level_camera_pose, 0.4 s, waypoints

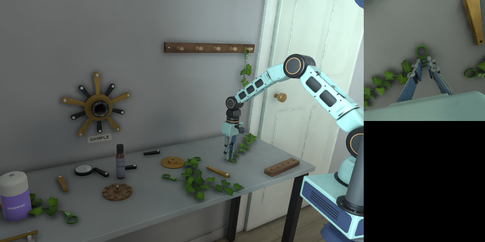R 273 608 1274, 0 100 0, -79 0 -62, 17. Base. Camera 635, 2 32 95, 100 -5 0
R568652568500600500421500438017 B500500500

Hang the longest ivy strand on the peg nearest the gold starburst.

R568647568500600501421500438013
